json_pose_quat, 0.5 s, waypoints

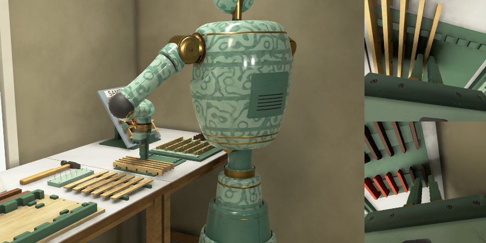R 484 -292 46, 5 -8 -100, 47 -88 9, 16. L 273 296 23, 0 0 -100, 47 -88 0, 12. Base. Camera -1448 1177 569, 83 -52 -20, -53 -85 0
{"right": {"position": [0.484, -0.292, 0.046], "rotation": [0.045, 0.968, 0.246, 0.012], "gripper": 0.016}, "left": {"position": [0.273, 0.296, 0.023], "rotation": [0.000, 0.970, 0.241, -0.002], "gripper": 0.012}, "base": [0.000, 0.000, 0.000]}

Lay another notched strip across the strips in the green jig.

{"left": {"position": [0.273, 0.294, 0.037], "rotation": [0.000, 0.970, 0.241, -0.001], "gripper": 0.000}}
